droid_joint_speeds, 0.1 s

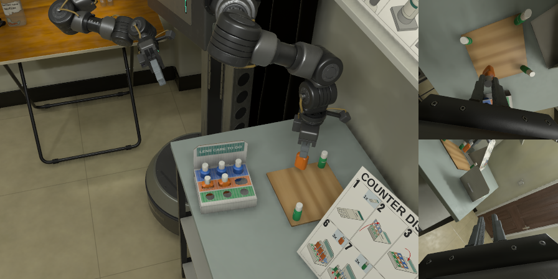R joints 62 7 -105 132 16 -54 -19, 306 182 1042, 27 93 -26, 35 16 92, 17. L joints 117 40 88 121 66 9 55, 128 644 1004, 1 0 -100, 79 62 1, 17. Torso joints 768. Base. Camera 898 1197 1964, -43 -55 -71, -80 60 2

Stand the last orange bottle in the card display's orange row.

[0.00, -0.01, 0.00, 0.00, 0.00, -0.01, 0.00, 0.85, -0.05, -0.40, 0.30, 0.14, -0.11, -0.07, 1.53, 0.89, 0.000, 0.000, 0.000, 0.00]
